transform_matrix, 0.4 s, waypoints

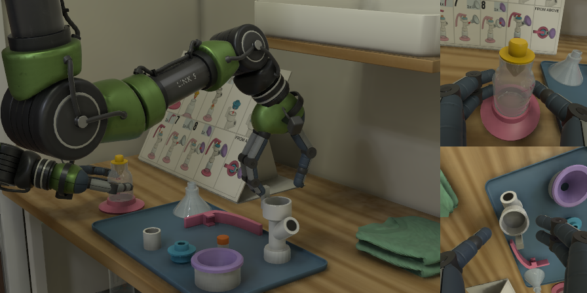R 509 -288 945, -1 0 -100, -87 49 0, 59, tips 0 -39 146, 12 37 147, -12 38 147. L 541 132 853, 92 -27 -29, -28 -96 -1, 43, tips 0 30 144, 12 -30 146, -12 -30 146. Base. Camera -460 -938 1334, 75 60 -27, 62 -79 -2
right matrix: -0.493 -0.870 -0.006 0.509 -0.870 0.493 -0.002 -0.288 0.005 0.005 -1.000 0.945; gripper: 0.059; thumb: 0.000 -0.039 0.146; index: 0.012 0.037 0.147; middle: -0.012 0.038 0.147
left matrix: 0.278 -0.284 0.918 0.541 -0.091 -0.959 -0.269 0.132 0.956 -0.008 -0.292 0.853; gripper: 0.043; thumb: 0.000 0.030 0.144; index: 0.012 -0.030 0.146; middle: -0.012 -0.030 0.146
base: 0.000 0.000 0.000

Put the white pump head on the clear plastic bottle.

right matrix: -0.492 -0.870 -0.006 0.510 -0.870 0.493 -0.002 -0.286 0.005 0.004 -1.000 0.906; index: 0.012 0.038 0.147
left matrix: 0.298 -0.279 0.913 0.540 -0.088 -0.960 -0.265 0.131 0.951 -0.001 -0.310 0.845; gripper: 0.029; thumb: 0.000 -0.005 0.129; index: 0.012 0.000 0.136; middle: -0.012 0.000 0.136
